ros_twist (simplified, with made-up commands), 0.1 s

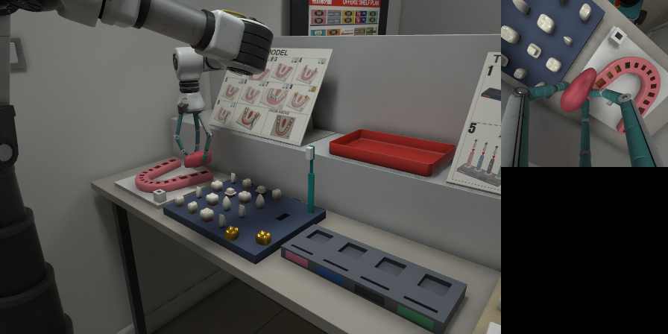R 526 -179 91, -1 0 -100, 33 95 0, 29, tips 0 -40 200, 7 6 200, -10 8 201. Base. Camera -445 -721 466, 88 32 -36, 33 -94 -3

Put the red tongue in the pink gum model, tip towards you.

twist: {linear: {x: 0.093, y: 0.215, z: -0.001}, angular: {x: 0.00, y: 0.00, z: 0.00}}
gripper: {position: 0.014}
thumb: {thumb_x: 0.000, thumb_y: 0.000, thumb_z: 0.000}
index: {index_x: 0.000, index_y: 0.000, index_z: 0.000}
middle: {middle_x: 0.000, middle_y: 0.000, middle_z: 0.000}
cmd_vel: {linear: {x: 0.000, y: 0.000}, angular: {z: 0.00}}
